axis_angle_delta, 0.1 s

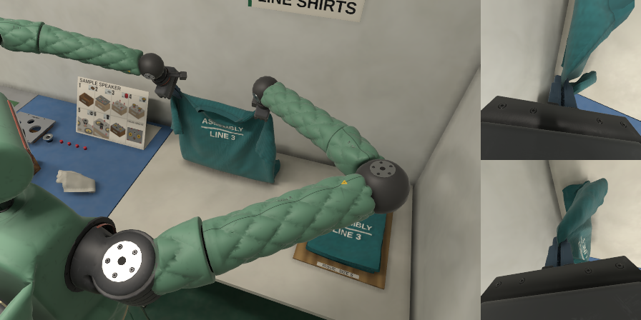R 848 -298 1235, 50 14 -86, -87 1 -50, 3. L 851 54 1236, 49 -15 -86, -87 1 -50, 3. Base. Camera -169 -562 2059, 66 23 -72, 33 -94 0

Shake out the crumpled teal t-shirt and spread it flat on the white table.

right position: -3.7 0.0 -3.6; rotation: 0.12 0.95 0.28 0.2; gripper: 0.0
left position: -3.7 0.2 -3.5; rotation: 0.14 0.99 0.06 0.2; gripper: 0.0
base: 0.0 0.0 0.0
